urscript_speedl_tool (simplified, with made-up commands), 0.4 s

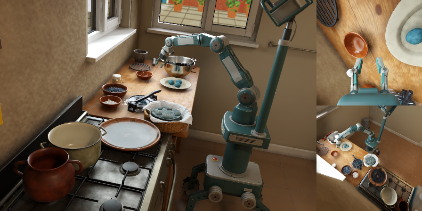R 76 662 2103, -32 92 22, 77 39 -50, 32. Base. Camera 802, 4 43 90, 99 -10 0

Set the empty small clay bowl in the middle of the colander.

speedl(in_tool([-0.043, -0.013, 0.095, -0.01, 0.00, 0.00]), a=5)
rq_move(138)
set_base([0.000, 0.000, 0.000])
